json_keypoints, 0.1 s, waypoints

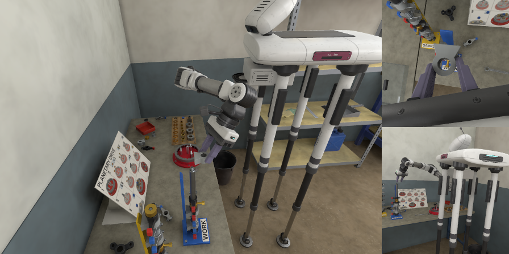R 435 511 411, 48 24 -84, 45 -89 0, 36. Base. Camera 434 1014 845, 8 -84 -54, -100 -7 -3
{"arm": {"points": [377.9, 482.2, 512.6, 422.6, 535.8, 411.1, 447.8, 486.3, 411.3]}, "base": [0.0, 0.0, 0.000]}

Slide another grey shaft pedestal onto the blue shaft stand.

{"arm": {"points": [406.7, 496.1, 507.1, 453.1, 546.1, 405.8, 473.9, 505.5, 405.5]}, "base": [0.3, 0.0, 0.000]}
